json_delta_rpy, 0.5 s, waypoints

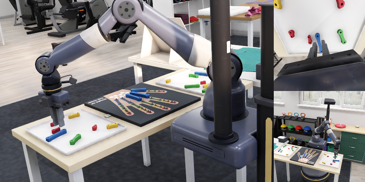R 466 429 855, 0 -1 -100, -96 -28 1, 18. Base. Camera -728 968 1375, 75 -57 -32, -63 -77 -10

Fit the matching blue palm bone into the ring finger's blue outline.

{"arm": {"position": {"x": -3.3, "y": 18.1, "z": -14.0}, "rotation": {"roll": 0.4, "pitch": -0.2, "yaw": -3.5}}, "base": {"forward": 0.2, "left": -0.2, "turn_left": 0.0}}
